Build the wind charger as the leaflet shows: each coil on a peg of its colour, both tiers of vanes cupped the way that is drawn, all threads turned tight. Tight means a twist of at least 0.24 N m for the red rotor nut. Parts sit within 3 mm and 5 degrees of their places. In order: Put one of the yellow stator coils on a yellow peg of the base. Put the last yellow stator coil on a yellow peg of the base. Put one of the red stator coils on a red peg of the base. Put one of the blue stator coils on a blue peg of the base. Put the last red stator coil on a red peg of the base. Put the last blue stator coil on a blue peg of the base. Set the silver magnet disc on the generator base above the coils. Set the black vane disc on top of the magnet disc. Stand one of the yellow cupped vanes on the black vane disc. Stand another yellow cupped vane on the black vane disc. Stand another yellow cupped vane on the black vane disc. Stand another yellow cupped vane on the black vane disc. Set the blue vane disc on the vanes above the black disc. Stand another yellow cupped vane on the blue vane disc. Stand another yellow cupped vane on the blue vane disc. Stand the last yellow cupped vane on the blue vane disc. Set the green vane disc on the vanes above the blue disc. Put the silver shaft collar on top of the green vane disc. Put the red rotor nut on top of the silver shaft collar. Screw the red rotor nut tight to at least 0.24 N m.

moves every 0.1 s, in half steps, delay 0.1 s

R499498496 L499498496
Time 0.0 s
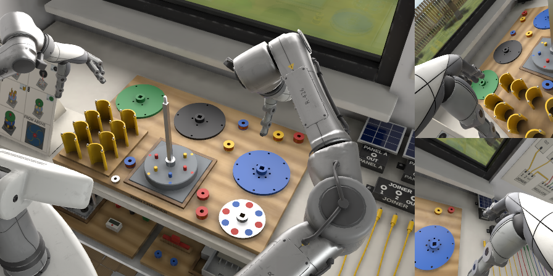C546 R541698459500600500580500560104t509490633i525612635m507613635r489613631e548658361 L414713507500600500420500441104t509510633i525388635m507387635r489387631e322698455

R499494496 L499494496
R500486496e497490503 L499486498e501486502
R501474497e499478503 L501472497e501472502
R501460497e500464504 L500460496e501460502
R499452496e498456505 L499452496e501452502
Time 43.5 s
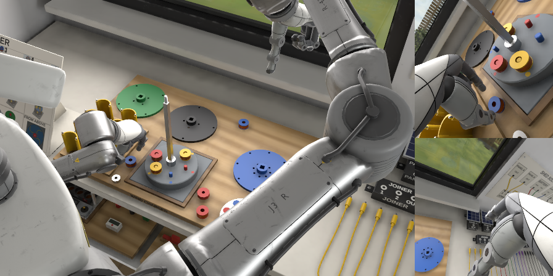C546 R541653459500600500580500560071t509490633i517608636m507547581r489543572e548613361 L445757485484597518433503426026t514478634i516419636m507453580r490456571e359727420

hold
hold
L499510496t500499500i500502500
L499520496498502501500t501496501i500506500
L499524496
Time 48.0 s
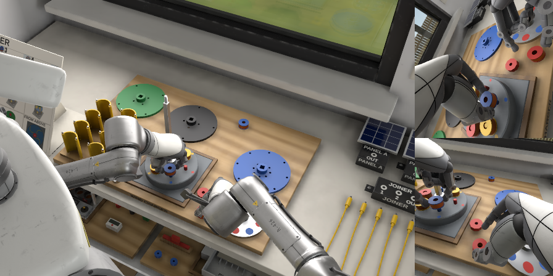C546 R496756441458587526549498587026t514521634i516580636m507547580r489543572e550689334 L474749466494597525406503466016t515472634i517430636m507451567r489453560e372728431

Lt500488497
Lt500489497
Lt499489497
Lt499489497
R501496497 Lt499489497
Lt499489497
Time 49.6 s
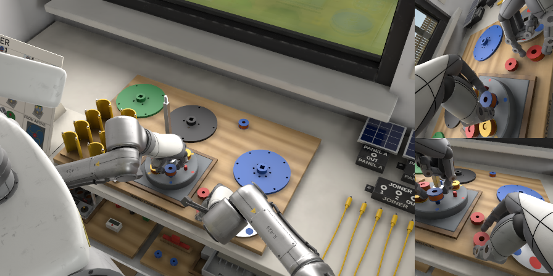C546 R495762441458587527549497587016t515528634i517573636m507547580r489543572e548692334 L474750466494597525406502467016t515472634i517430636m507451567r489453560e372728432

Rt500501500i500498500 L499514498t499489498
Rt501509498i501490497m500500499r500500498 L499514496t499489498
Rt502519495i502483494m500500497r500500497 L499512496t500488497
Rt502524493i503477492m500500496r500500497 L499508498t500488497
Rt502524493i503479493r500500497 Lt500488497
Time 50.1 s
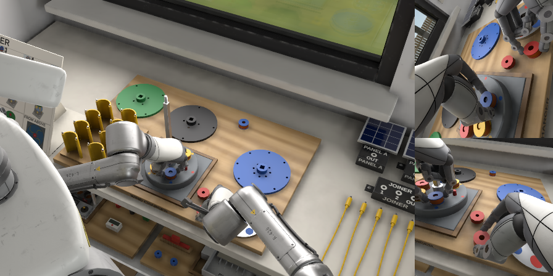C546 R495762441458587527550497587013t515529634i517570635m507547578r489543570e547693334 L474754466494596526406503467016t515472634i517430636m507451567r489453560e371729430

Rt502524493i503478493m500500497r500500497 Lt499489497
Rt502524493m500500497r500500497 Lt499489497
Rt502523493m500500497r500500497 Lt499489497
Rt502523492i504478492m500500497r500501497 Lt499489498
Rt502523492m500500497r500501497 Lt500494499i501505499
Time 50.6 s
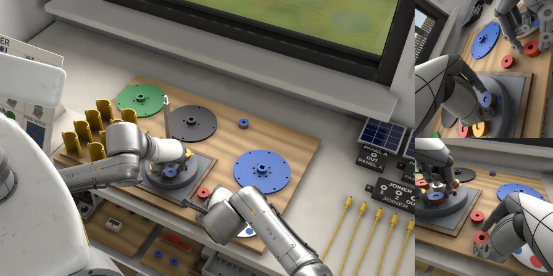C546 R495762441458587527550497587013t515529634i516570635m507547573r489543565e547693334 L474754466494596526406503467016t515472634i517430635m507451567r489453560e371729430

Rt502523492m500500497r500501497 Lt500500501i500501500
Rt502523493m500500497 Lt500501500i500499500
Rt502523493m500501497r500501498
Rt502523493 L499498498t500501499i500499499
Rt502523493r500501499 Li500499500
Rt502523493m500501499r500501499 Lt499505500i500495500m500500501r500500501
Rt502523493 L499496496t499506500i500492500m500501506r500502505
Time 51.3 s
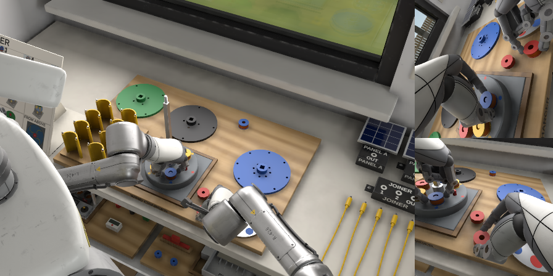C546 R495762441458587527550497587013t515529634i517570635m507548568r489545561e547693334 L474754466494596526406503467019t514474634i517428635m507451567r489453560e371729430

R501492497t502523493 L497486499t499505500m500502508r500501506
R501482497t502523493 L494472502t500501500m500502508r500501506
R498468511t502524493 L480464514498500501500m500501507r500501506
R491452533500502500500t502524493 L453466535497502499500
R480444561500504500500t502524493 L432470558495502498500m500500503r500500502
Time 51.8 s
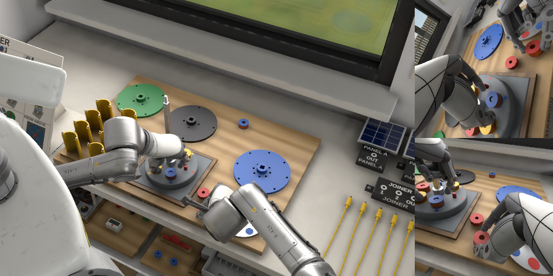C546 R496759442458587527550497587014t515529634i517570635m507549568r489546560e548691335 L472749467494597525406503467027t514479634i517420635m507453577r489455567e370728432

R467444583500506500500t502524493 L418472582495500498500r501501502
R454454599500506500500t502524493 L418480599490498497500
R450466606500508500500t502524493 L430486614484498497500r501501505
R458486597499508498500t502524492 L455502619480496499500i498500501r501500504
R471506575499508498500t502524492 L495510611478498500500i498500501
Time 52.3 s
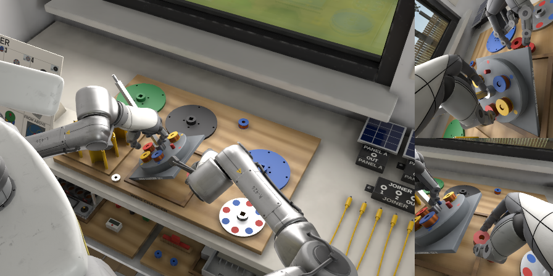C546 R488746461459586530554497584014t515529634i517570635m507549568r489546560e541686354 L458739482498597524404505471026t514479634i518420635m507453580r489457567e354715442

R485514540500506500500t502524492e467516525 L541498585480500497500r501500504
R496504506t502523493 L577484557483502496500r500499500
R504498492t501523493 L597494547481504494500
Rt501523493 L612512548480504492500t501491501
Rt501523493 L614528549478504491500t502488501r500500499
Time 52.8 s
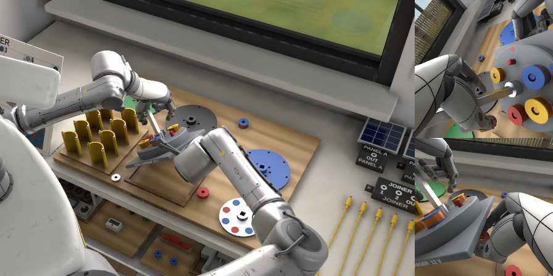C546 R483747471460586531557497582014t515529634i517570635m507549568r489546560e534688362 L467737502499599511404502471035t512487633i516420636m507453580r490456572e365708459

R496500506500500500500t501523493 L611524544479504491500t501492501
Rt502523493 L603520536481504490500t501491500e612500524
Rt501523493 L603518530482504492500
Rt501523493 L608514526485502493500t501491500m499500500r500501497
Rt501523493 L613512528487502494500r500502495
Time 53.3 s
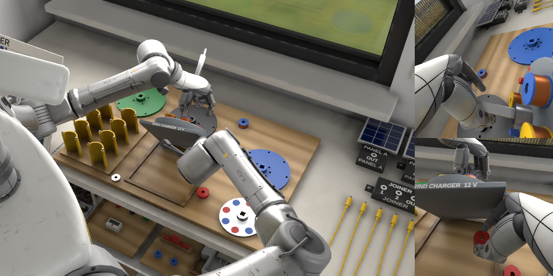C546 R484749472459586532558498581014t515529634i516570635m507549567r489546560e534689360 L494745513503600492403501475029t513481634i516420636m507453582r489455576e393708468

Rt501520494i503481494 L609524534487502494500t501491500r500501496
Rt501520494 L610530536485500495500t502489499
Rt501521494 L595536533486500497500t502489499m500500498r500501495
Rt501521493i502480493 L571536525490500497500r500500495
Rt501522493i502479493 L540528510r500500495
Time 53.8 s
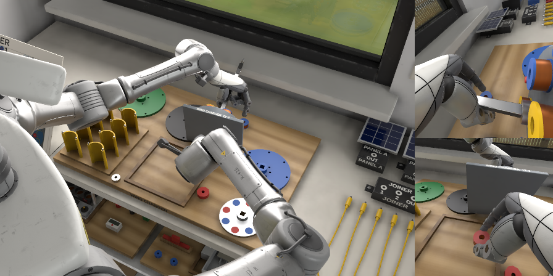C546 R484748472460586531557497582014t515529634i517570635m507549567r489546560e534688361 L521753521507597477402503479023t514475634i516420636m506453581r489457573e426698472

Rt501522493 L517514500t500497500
Rt501523493 L505516496501496502500m500501499
Rt501523493i504478493 Lt500497500
Rt501523493i504478492 Lr500499497
Rt501523493
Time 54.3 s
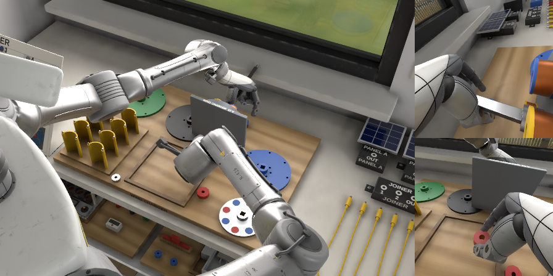C546 R483748472460586531557497582014t515529634i516570635m507549567r489546560e533688361 L526755524508597475402503480024t514477634i516420636m506453580r489457571e436693472

Rt501523493 Lt500497500m501500500
R504500499t501523493
Rt501523493
Rt501523493 Lt500497500
Rt501523493
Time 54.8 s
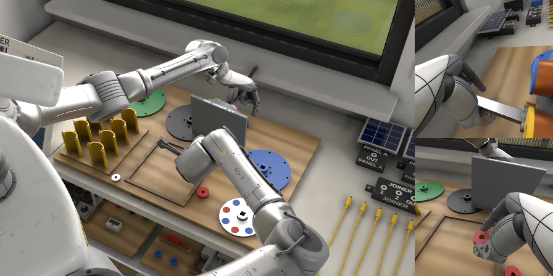C546 R484748472460586531557497582014t515529634i517570635m507549567r489546560e533688361 L526755524508597476402503479025t514478634i516420636m507453580r489457571e436693472

Rt501523493 Lm499500500r500499498
Rt501523493
Rt501523493 Lt500497500m499500501
Rt501523493
Rt501523493
R507488489500498500500t501523493
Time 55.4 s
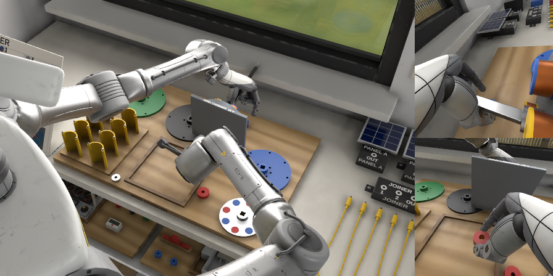C546 R484748472460586531557497582014t515529634i517570635m507549567r489546560e533688361 L526755524508597476402503479026t514479634i516420636m506453581r489457571e436693472

R517472470500494500500t501523493 Lr500499497
R529458453498488501500t501523493 L501514491
R537450439498484501500t501523493 L500512489504498499500
R543450433498482501500t501523493 L500508487507498497500
R545456426499482503500t501523493 L496502484511498496500r500499498
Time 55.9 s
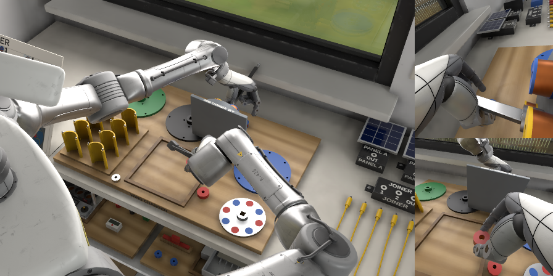C546 R490740462458587527550497586014t515529634i517570635m507549567r489546560e543682355 L526755524509597477402504480026t514479634i516420636m506453581r489456572e436693472

R547468420499480503500t501523493 L495494481514498493500m500500499
R547482416498478501500t501523493 L493488477520498490500
R543496422498480501500t501523493 L493486475523496487500r501499497
R536502435499484503500t501523493 L493486475525496486500t500498500
R526506456499488503500t501523493e520480467 L493488475527496486500
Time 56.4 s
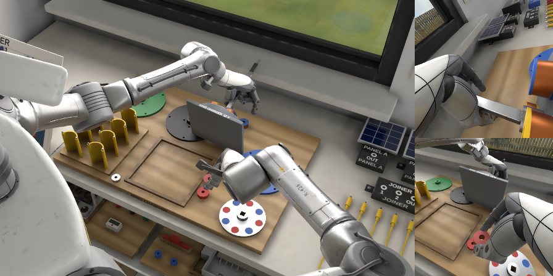C546 R501735443454587519536498593014t515529634i517570635m507549567r489546560e557670338 L525751521515598488402512482026t514479634i516420636m506453580r489456572e426700471

R513504478t501523493 L493490475527496486500
R504502492498498501500t501523493 L492490473525498486500m501499500r500500496
Rt501523493 L492492473524496485500
Rt501523493 L492494473524496485500
Rt501523493 L491494471524496485500
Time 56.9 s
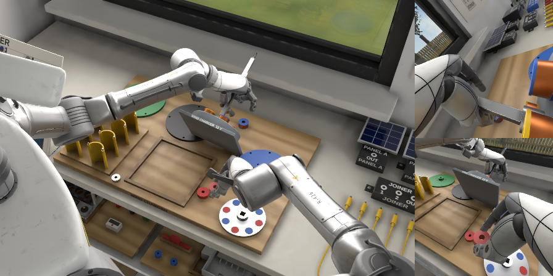C546 R503736439453587516532500595014t515529634i517570635m507549567r489546560e560668334 L524745518525597507404526488027t514480634i516420636m507452580r489456572e414708467

Rt501523493 L491496471524496485500t501496500
R501498497t501523493 L493498471524496485500m500501500
Rt501523493 L494500472524496485500t501495500
Rt501523493 L494502472524496485500
Rt501523493 L494504472522496485500m499500500
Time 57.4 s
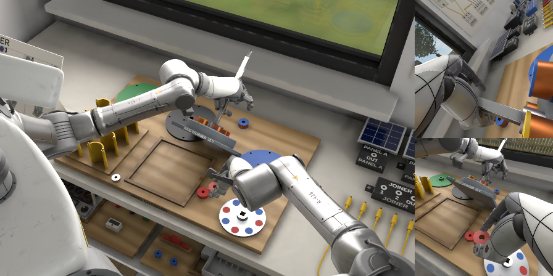C546 R503736439453587516532500595014t515529634i517570635m507549567r489546560e560668334 L521741513535590525407537496027t514480634i516420636m507453581r489456572e405715461

Rt501523493 L495506474520494486500t501494500
Rt501523493 L498508477518494487500r500500496
Rt501523493 L499510481515494488500
Rt501523493 L503514486509494490500t501493500
Rt501523493
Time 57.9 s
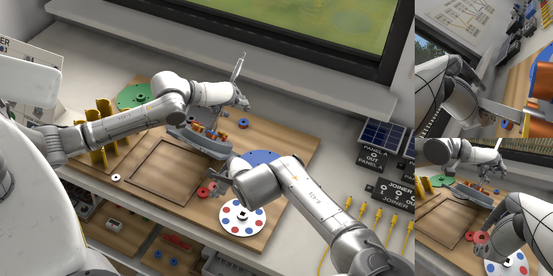C546 R503735439453587516532500595014t515529634i517570635m507549567r489546560e560668334 L519739509542583537410544503028t514480634i516420636m507453581r489456572e399720455

Rt501523493 L509516495
Rt501523493 Lt501492500
Rt501523493
Rt501523493
R501500497t501523493
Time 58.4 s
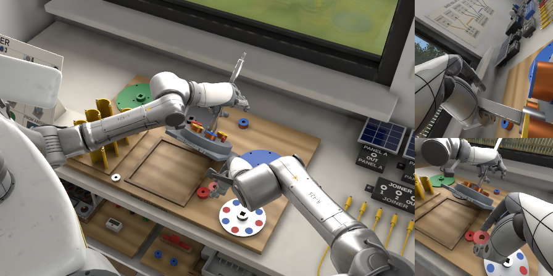C546 R503736439453587516532500595014t515529634i517570635m507549567r489546560e560668334 L518739508542583537410543504028t514480634i516420636m507453581r489456572e398720455

R501502497t501523493 Lt501491500
Rt501523493
Rt501523493
Rt501523493 Lt501490500
Rt501523493
Rt501523493
Rt501523493
Rt501523493 Lt502490500r501500496
Rt501523493 Lt502489500
Rt501523493
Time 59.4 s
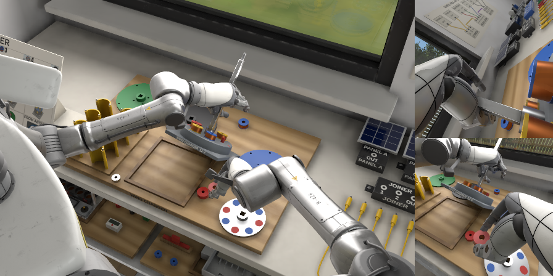C546 R503736439453587516532500595014t515529634i517570635m507549567r489546560e560668334 L518739508542583537410543504027t514480634i516420636m507453581r489456572e398720455

Rt501523493
Rt501523493 Lt502489499
Rt501523493
Rt501523493
Rt501523493
Rt501523493 L509512496
Rt501523493 L509506496t501492500
Rt501523493 L509500496
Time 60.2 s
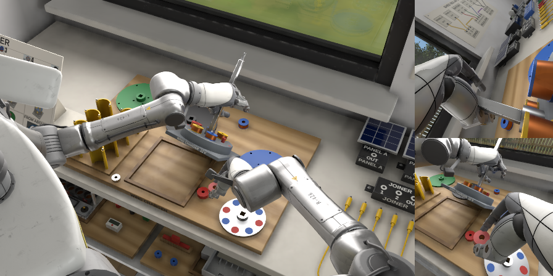C546 R503736439453587516532500595014t515529634i517570635m507549567r489546560e560668334 L518739508542583537410543504024t514477634i516420636m507453581r489456572e398720455

Rt501523493 L506492493503492490500t501493500
Rt501523493 L496484491507492489500r500501496
Rt501524493 L487476488509492490500t501495500
Rt501524493 L476474481511494489500t500499500m500500499
Rt501524493 L468470478513496489500t499502500r500499497
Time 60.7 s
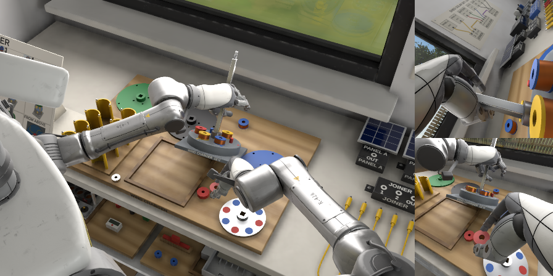C546 R504736439453586516532500595014t515529634i517570635m507549567r489546560e560668334 L518736507545578543412548504019t515471634i516420636m506453582r489458571e397723450

Rt501524493 L460470474515496490500t499503500
Rt501524493 L457470471515496490500t499505500m501501495
Rt501524492 L455476466515498488500t499505500m501501491r500498497
Rt501524492 L453476460515500488500t499504500m501500490
Rt501524492 L460480468512500491500m501500489r500497498
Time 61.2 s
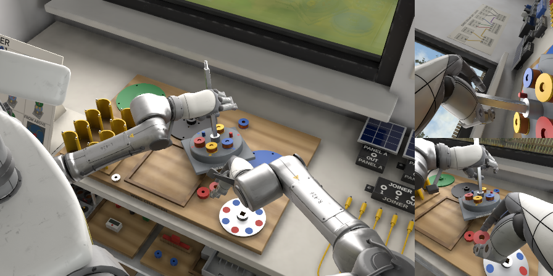C546 R504736439453587516532500595014t515529634i517570635m507549567r489546560e560668334 L509732502552564557418557512024t514477634i516420636m507453589r489458571e388730437

Rt501523493 L477488483m500500490
Rt501523493 L490494495496500500500t500501500m500500491
Rt501523493 L496496500m500499491
Rt501523493 Lm500499491
R499498496t501523493 Lm500498491
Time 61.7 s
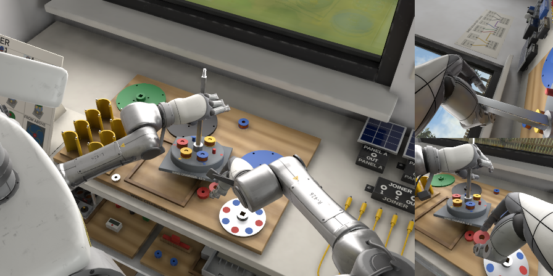C546 R504736439453587516532500595014t515529634i517570635m507549567r489546560e560668334 L505731499554558561420559515026t514478634i516420636m507453582r489456571e384732431

Rt501523493 Lm500498491r499499498
Rt501523493 Lm500498491
Rt501523493
Rt501523493 L494494496494502502500m501498490
Rt501523493 L492494495494504502500
Rt501523492 L487494494494506502500r501500498
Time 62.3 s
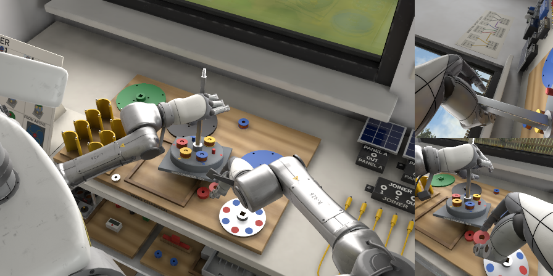C546 R504736439453587516532500595014t515529634i517570635m507549567r489546560e560668334 L505731499555557561421559515026t514479634i516420636m506453582r488456571e383731431

Rt501523492 L482492492494506500500
Rt501523493i503478493 L478492491496508500500m500497489
Rt501523493 L475490490496510500500
Rt501523493 L472488489496512500500
Rt500523492 L474488488496512500500
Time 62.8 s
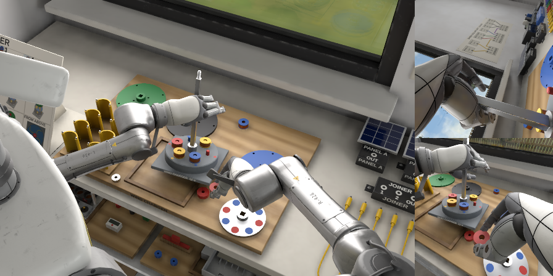C546 R504736439453587516532500595014t515530634i517570636m507549567r489546560e560668334 L501730498559555559423560522026t514479634i516420636m507453581r489456571e376728434

Rt500523492 L474486488496512501500r500501498
Rt500523492 L474486488496512501500
Rt500523493 L474486486494512502500
Rt500523493i503477492 L476488488494510502500m501497490
Rt500522493 L479488489495508504500
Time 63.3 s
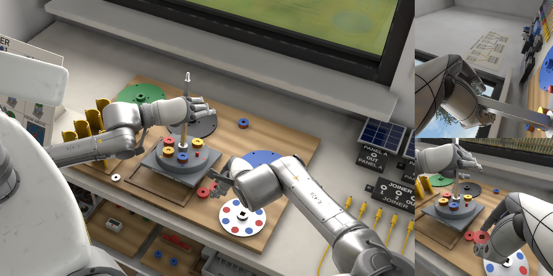C546 R504736439453587516532500595013t515530634i517571636m507549567r489546560e560668334 L496730496567550555428561532026t514479634i516420636m506453581r489457571e365721441

Rt500523493 L484488491495506504500r501500498
Rt500523493 L486490492
Rt500523493 L489490493494504507500
Rt500523493 Lm500498490r500500498
Rt500523493
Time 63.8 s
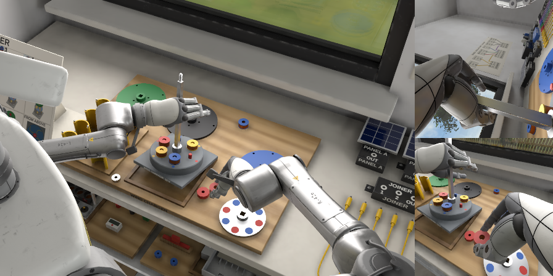C546 R504736439453587516532500595014t515530634i516570636m507549567r489546560e560668333 L492729494570548552431562537026t514479634i516420636m507452580r490457572e359717444

Rt500523493
Rt500523493
Rt500523493 Lr499500498
Rt500523493 Lm500499491
Rt500523493
Rt500523493 Lr500499498
Rt499523493 L496494495494500507500
Rt499523493 L495494493496498506500
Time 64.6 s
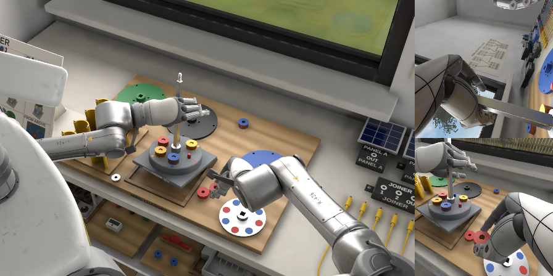C546 R504736439453587516532500595014t515530634i516570636m507549567r489546560e560668334 L492729494571548552431562537027t514479634i516420636m507452580r489457571e359717444

Rt499523493 L495494491498496505500m500500491
Rt499523493 L493492488500494504500
Rt499523493 L492492486500492504500
Rt499523493 L491492482501490504500
Rt499523493 L491492482501490504500m500500492
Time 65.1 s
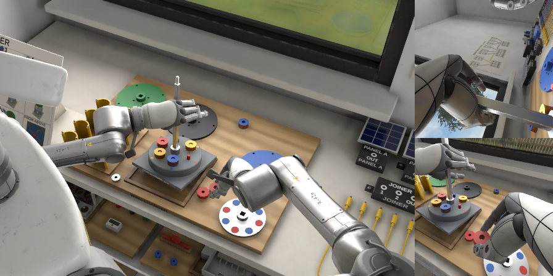C546 R504736439453587516532500595014t515530634i516570636m507549567r489546560e560668334 L491729493569545557430562536027t514479634i516420636m507452580r489456572e360721438

Rt499523493i504477492 L490490480501490504500t500499500
Rt499523493 L490490478503492503500
Rt499523493 L489492476503494501500
Rt499523493 L489494476503496501500t500498500r501499498
Rt499523493 L490494478501496502500
